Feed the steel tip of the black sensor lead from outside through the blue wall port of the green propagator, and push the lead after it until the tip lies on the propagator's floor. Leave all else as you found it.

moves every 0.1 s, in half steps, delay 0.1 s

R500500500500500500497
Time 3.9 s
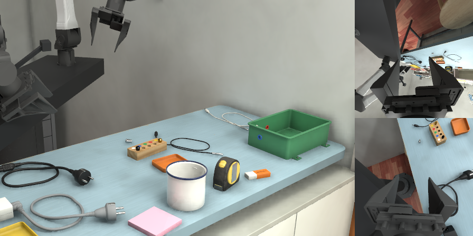C520 R424595532546577543536528411075 L441578628482577439597525503075

R522498490484490496500
R557496477462476490495
R604494471439458486500
R650492468425446483495
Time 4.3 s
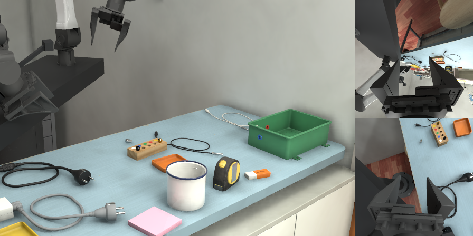C520 R425595534543579543542524413067 L441578628482577439597525503075

R679494468417438480500
R689500474417432480494
R687512479416428482500
R678524482415422484494
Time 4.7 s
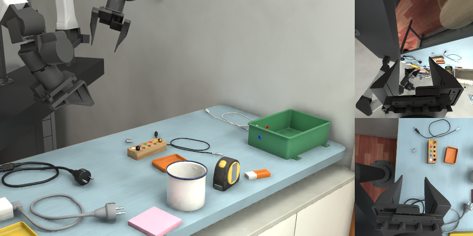C520 R448594534537588530570495429056 L441578628482577439597525503075

R667534485414418486500
R657542488414416490495
R654546488414414490500
R657546488413414487494
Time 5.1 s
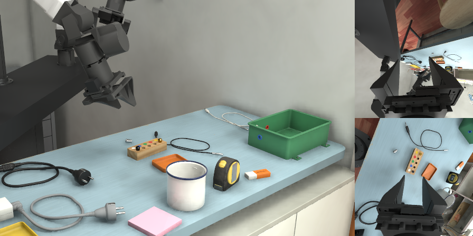C520 R473598534535593511589470466045 L441578628482577439597525503075

R655550487411414486500
R650554487408414487494
R644556485407416486500
R637556486404416487493
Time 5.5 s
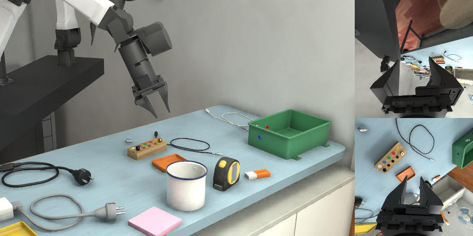C520 R496604535541591491590460515033 L441578628482577439597525503075

R630558489404420487500
R624558492402424486495
R609558498408430487500
R589554502417438488500
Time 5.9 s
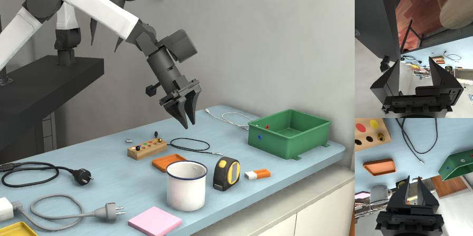C520 R513612536553581474574471560021 L441578628482577439597525503075

R568552502432452491500
R553548500451466493500
R545540498
R539532497
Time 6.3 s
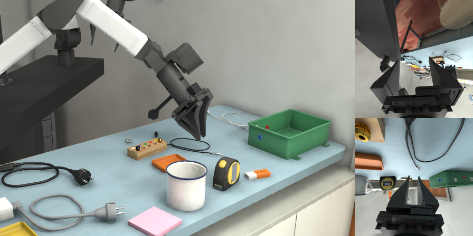C520 R520621538561572466557490582021 L441578628482577439597525503075

R531522497
R525514500491496495500
hold
hold
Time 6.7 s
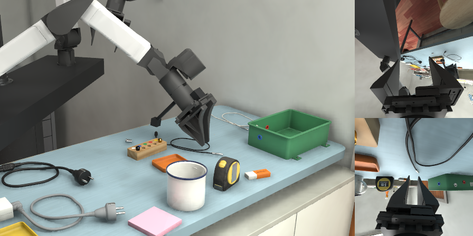C520 R523623537563570465554493584021 L441578628482577439597525503075

R513510501497498498497
R503528499499496506496
R496544500502494513500
R496556500503492515500
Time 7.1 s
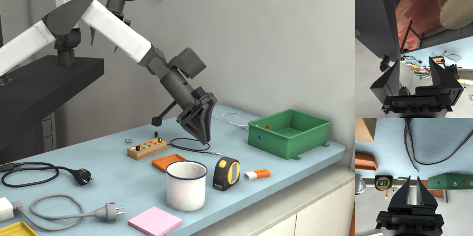C520 R524623537563569465554493584017 L441578628482577439597525503075

R497564501505490516500
R497564501505490516500
R499558497
R497552494502494513500
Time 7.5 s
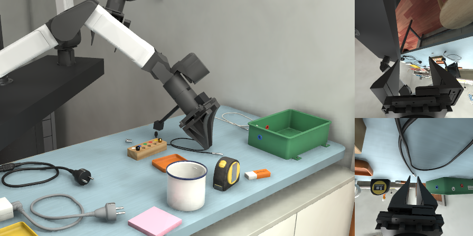C520 R525628538562571468552493585017 L441578628482577439597525503075

R493548492502496513500
R488548493501496514500
R485550494501498514497
R482552495
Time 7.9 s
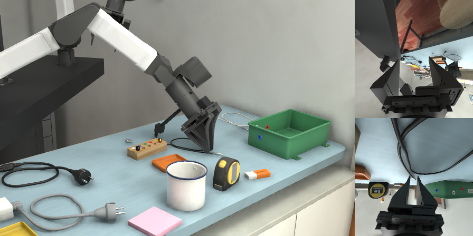C520 R526629537561572468551494586017 L441578628482577439597525503075

hold
R482550495500498512497
hold
R482550495500498512497
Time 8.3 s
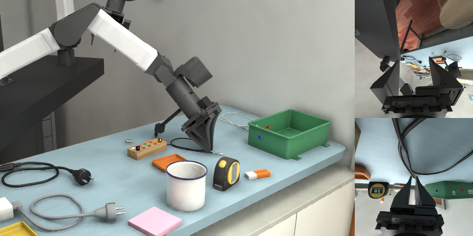C520 R526630537561573468552494586011 L441578628482577439597525503075

hold
R484550496501498510497
hold
hold
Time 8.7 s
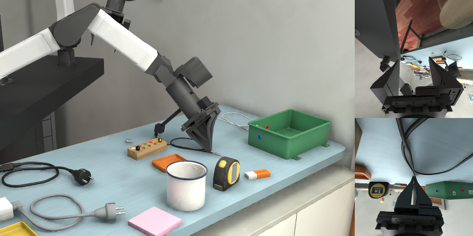C520 R525630537561573468552495586001 L441578628482577439597525503075

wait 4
R486544497
R495518497502498504500
R503488499502498497500
R498472499
R491462500504498498500
R488452500
R487444499503498499500
R496438500
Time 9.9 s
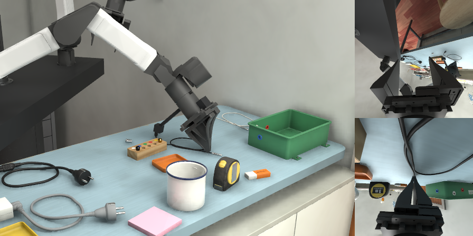C520 R524629537561573468552495586001 L441578628482577439597525503075

R499434502
R499440502502498497500
hold
hold
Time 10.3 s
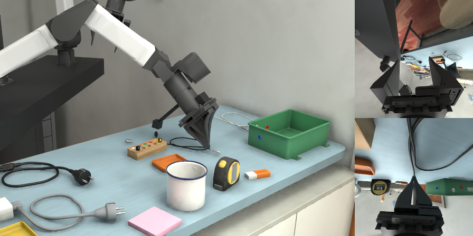C520 R524626537561573468551495586001 L441578628482577439597525503075

hold
R497466501
R497468501
R497484501
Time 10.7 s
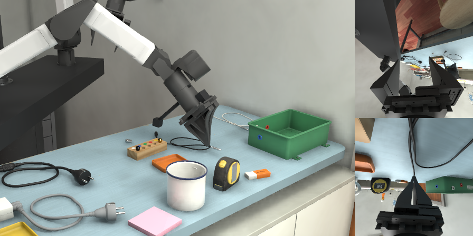C520 R524625537561572468551494586001 L441578628482577439597525503075

R503498499500494500500
R519498499491476500500
R539492499480454498500
R561478498466432495500
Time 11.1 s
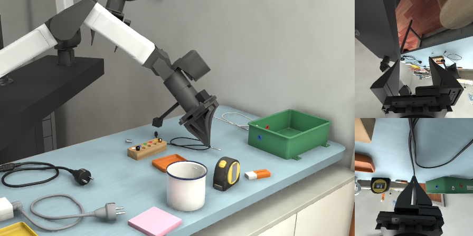C520 R524625537561573468550495586001 L441578628482577439597525503075

R580466493453414489500
R581478486445406487500
R570500482437404489500
R562514480431406488500
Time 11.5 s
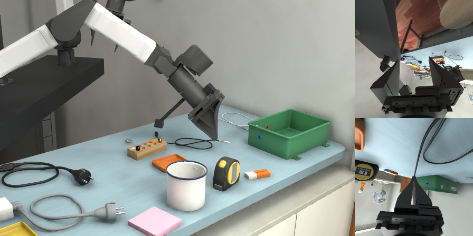C520 R531620537571567478522509597001 L441578628482577439597525503075

R561520482426408485500
R559518485422412479500
R554518487418414474500
R545524489416418473500
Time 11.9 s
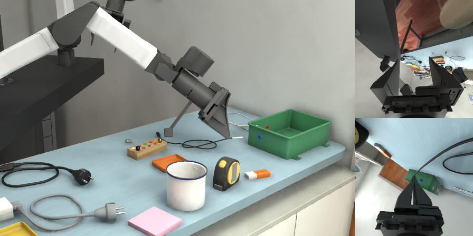C520 R539618536581557489486538591001 L441578628482577439597525503075

R537532491415424472500
R527536492421432473500
R519536495427442475500
R519524504438452476500
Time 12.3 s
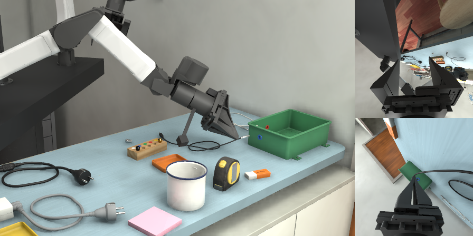C520 R544619535589545500465569563001 L441578628482577439597525503075

R521512512451462477500
R515518511467478488500
R505534507483492502500
R502542508
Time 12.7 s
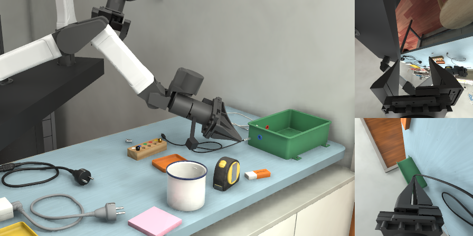C520 R547620535592538506463585538001 L441578628482577439597525503075

R505542507
R508536509
R507530511
hold
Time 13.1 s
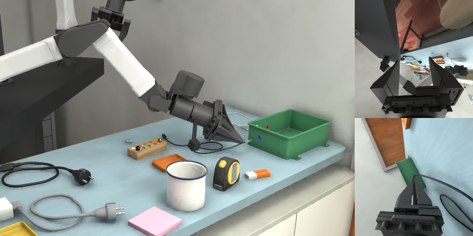C520 R548621536592538506462586536001 L441578628482577439597525503075

hold
hold
hold
hold
